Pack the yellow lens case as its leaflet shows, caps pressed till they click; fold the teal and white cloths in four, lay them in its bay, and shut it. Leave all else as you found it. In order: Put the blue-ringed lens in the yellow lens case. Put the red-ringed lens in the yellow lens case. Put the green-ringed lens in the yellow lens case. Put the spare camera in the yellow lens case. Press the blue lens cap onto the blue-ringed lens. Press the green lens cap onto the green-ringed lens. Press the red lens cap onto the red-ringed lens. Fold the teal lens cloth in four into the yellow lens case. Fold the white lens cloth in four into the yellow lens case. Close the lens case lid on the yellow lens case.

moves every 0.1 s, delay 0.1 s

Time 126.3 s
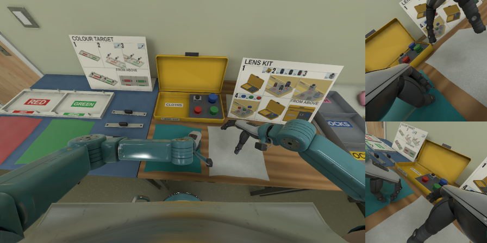C555 R550617309468594491475501597096t515488623i521606624m504606625e620579236 L515634307512599498473501404011t515467625i521444626m504439625e428588284 E500555

Li500506500m500505500
Lt500496500i500507499
Lt500494499i500506498m500504500
Lm500504500
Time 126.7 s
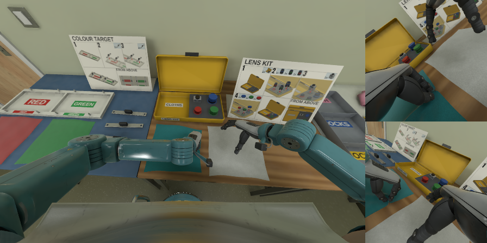C555 R550616309468594491475501597096t515488623i521606624m504606625e620579236 L515634306512599497473501404002t515464625i521450625m504444625e428588284 E500555

Lt500498499i500502499m500504500
Lm500504501
Lm500504501
Lt500498500m500504501
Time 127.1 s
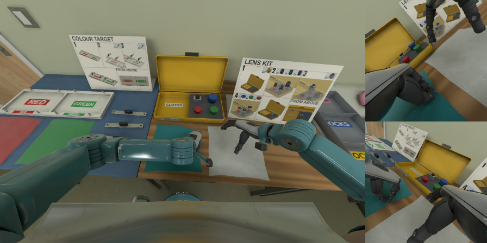C555 R550617309468594491475501597096t515488623i521606624m504606625e620579236 L515634307512599497473501404000t515466625i521452625m505450625e428588284 E500555

Lt500496499i500502499m500499500
Lt501491498i499504499m500500499
Lt501488497i499506498m500501499
hold
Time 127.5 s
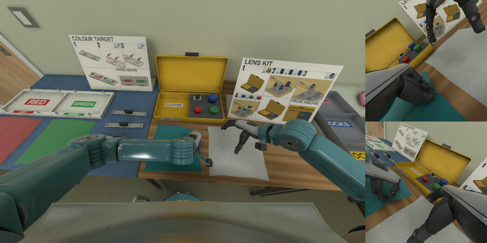C555 R550616309468594491475501597096t515488623i521606624m504606625e620579236 L515634306512599497473500404000t515465625i521452625m505451624e428588284 E500555

hold
R499500500
R497500500500501501500 L499498500
R493501499500503502500 L499493500e500496505
R486502497499505502500 L500487501499500499500t501491497i499506498e498494506
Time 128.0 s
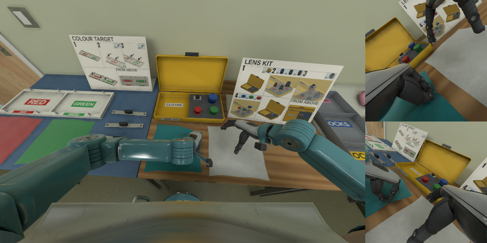C555 R549616309467594491476501597096t515488623i521606624m504606625e619580236 L514633306512599497473500404000t515464625i521452625m505452624e428587284 E500555

R479502496499507503500 L500483501498500497500t501493498i499504498m500499500e495494505
R474502495500509503500 L499478502498500493500t501494498e489494503
R472503494500510504500 L498477503497501490500
R476503496499509503500 L498477503496501489500
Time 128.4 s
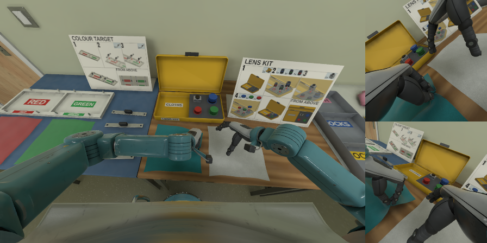C555 R539617307462592494487501599096t515488623i521606624m504606625e610590235 L514625307519598494473500404000t514463624i521451625m505451624e424584286 E500555

R482502497499506503500 L499479503496501490500
R490501498500504502500 L500485502497501492500
R495501498 L500492501498501495500
L500497500
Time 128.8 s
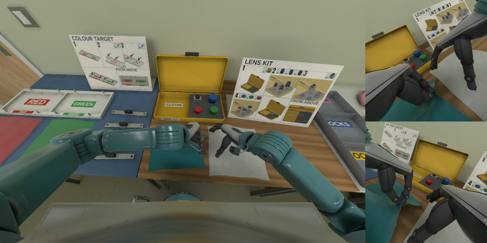C555 R533618306458591497496501600096t515488623i521606624m504606625e605595234 L515617307531594489471498404000t514463624i521451625m505451624e419583285 E500555

R499500500 L500499501
hold
hold
hold
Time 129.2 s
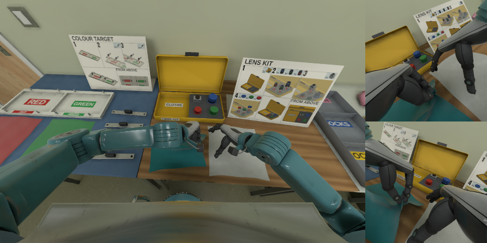C555 R532618306458591497496501600096t515488623i521606624m504606625e604595234 L515617308532594489471498404000t514463624i521451625m505451624e419583285 E500555

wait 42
R499501500
R496504500
R493507499
R488512499
R484516499
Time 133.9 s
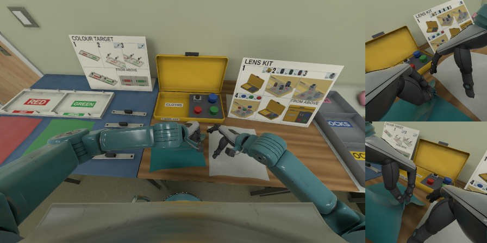C555 R529621306458591497496501600096t515488623i521606624m504606625e602597233 L515617308532594489471498404000t514463624i521451625m505451624e419583285 E500555

R482519498
R482518498
R486514499
R491509500
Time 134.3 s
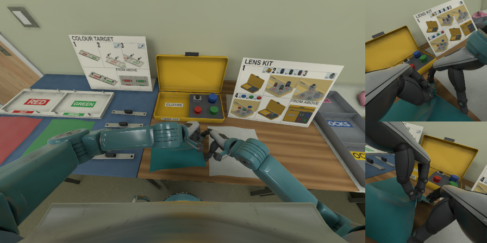C555 R522628305458591497496501600096t515488623i521606624m504606625e595601232 L515617308532594489471498404000t514463624i521451625m505451624e419583285 E500555

R495505500
hold
R500500500
Rt500502501i500492502m500497500
Rt500508501i500487501m500491500
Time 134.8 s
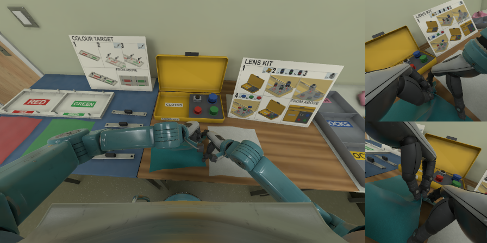C555 R521629305458591497496501600096t515488623i521606624m504606625e594602232 L515617308532594489471498404000t514463624i521451625m505451624e419583285 E500555

Rt500512501i500486501m500488500
Rt500513501i500495500m500488500
Ri500497500m500495500
Rt500500499i500499500m500501500
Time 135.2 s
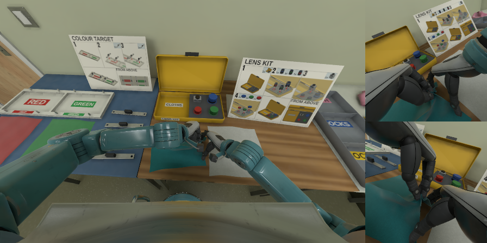C555 R521629305458591497496501600076t515502627i521592625m504593625e594602232 L515617308532594489471498404000t514463624i521451625m505451624e419583285 E500555

Rt500496499i500494500m500499500
Rt500502500i500491500m500495500
hold
Rt500505501i500495500m500496500 L500499500500500499500
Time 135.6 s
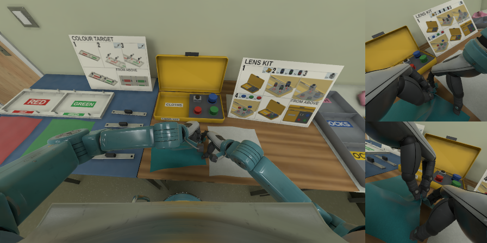C555 R521629305458591497496501600070t515502625i521584625m504590625e594602232 L515617308532594489471498404000t514463624i521451625m505451624e419583285 E500555

Rt500505500i500496500m500496500 L500498499
Ri500496500m500496500 L499497499499500498500
L499496499498500497500
Rt500503500i500496500m500496500 L499495499498501496500
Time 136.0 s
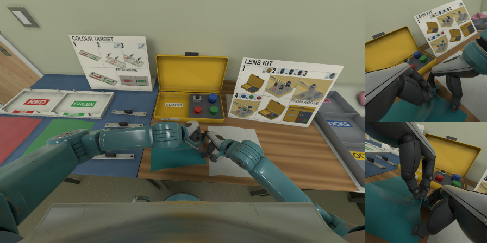C555 R521629305458591497496501600059t515508625i521579625m504585625e594602232 L514616307534593488471498404000t514463624i521451625m505451624e418583285 E500555

Rt500504500i500496500m500496500 L499494499498501496500
Rt500504499i500496499m500496499 L499493499498501495500
Rt500504499i500496499m500496499 L499492498497501494500
Rt500505499i500495500m500495500 L499492498497501494500
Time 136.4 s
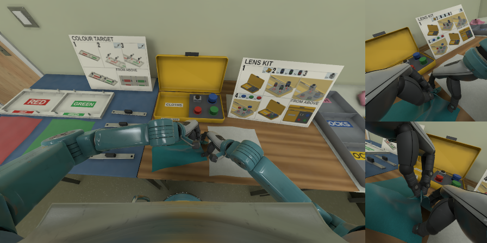C555 R521629305458591497496501600050t515512625i521574625m504580625e594602232 L514613307540590484470497405000t514463624i521451625m505451624e414583284 E500555

Rt500505499i500495500m500494500 L499493499497501495500
Rt500505500i500495500m500494500 L499494500498501496500
Rt500506500i500495500m500495500 L500496499499501497500
Rt500505500i500495500m500495500 L500497499499500498500
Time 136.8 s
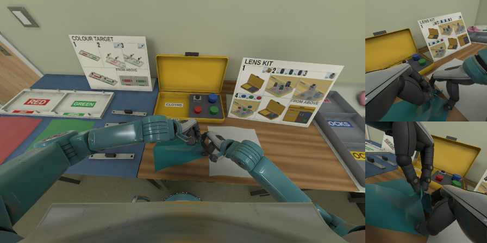C555 R521629305458591497496501600038t515518624i521568625m504573625e594602232 L514610306546587481468496405000t514463624i521451625m505451624e412582283 E500555

Rt500505499i500495499m500495500 L500498500499500498500
Rt500505499i500495499m500495500
Rt500505500i500496500m500496500 L500500500500500500500
Rt500504500i500496500m500497500
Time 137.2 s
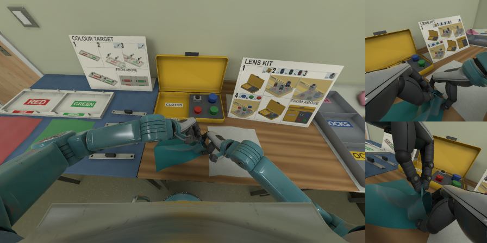C555 R521629305458591497496501600025t515524623i521562624m504567625e594602232 L514609306548585480468496405000t514463624i521451625m505451624e412582283 E500555

Rt500503500i500496500m500497500
Rt500504500i500496500m500496500
Ri500497500m500496500
Rt500504499i500497499m500496499
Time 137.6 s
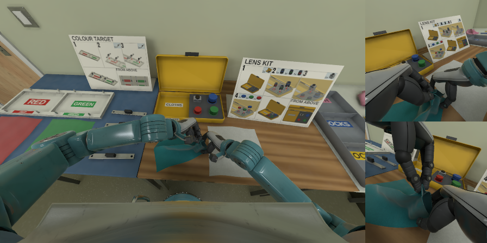C555 R521629305458591497496501600016t516529624i521557624m505563625e594602232 L514609306548586480468496405000t514463624i521451625m505451624e412582283 E500555

Rt500504499i500496499m500496499
Rm500497500
hold
Rt500502500i500498500m500499500
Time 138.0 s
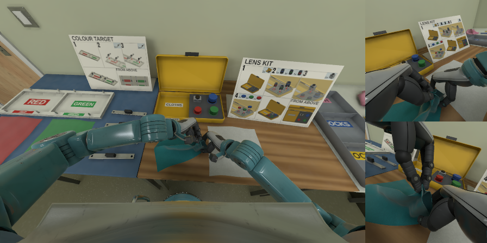C555 R521629305458591497496501600008t516533623i521553623m505558624e594602232 L514609306548586480468496405000t514463624i521451625m505451624e412582283 E500555

Rt500502500m500498500
Rt500502500i500498500
Rt500502500i500498500m500498500
Rt500502500i500498500m500498500
Rt500502500i500498500
